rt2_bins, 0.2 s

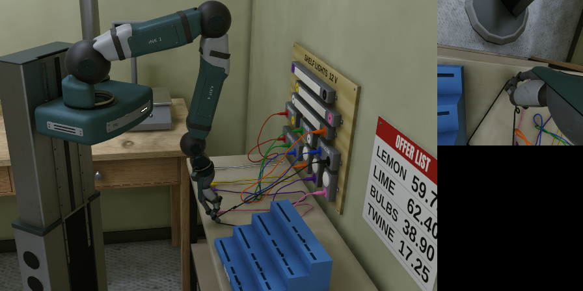R 377 202 60, 80 12 -58, -59 20 -78, 0, tips 33 78 94, 27 100 125, 5 41 64. Base. Camera 879 -1002 854, -37 83 -41, 91 41 2

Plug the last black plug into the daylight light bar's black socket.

0 123 128 128 131 129 124 255 128 128 128 128 130 127 128 128 128 128 128 128
